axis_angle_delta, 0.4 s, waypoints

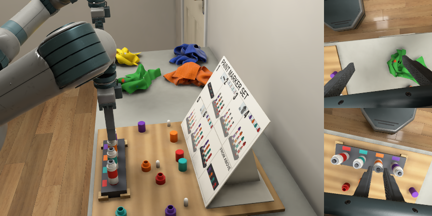R 463 -42 130, 0 0 -100, -1 100 0, 28. L 456 397 243, 0 0 -100, 0 100 0, 128. Camera 496 -974 746, 12 86 -50, 99 -16 -4

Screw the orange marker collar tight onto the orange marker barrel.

right position: 6.0 -3.3 0.1; rotation: 0.00 0.00 1.00 12.9; gripper: 4.4
left position: 0.0 0.0 0.0; rotation: 0.77 -0.64 -0.06 0.1
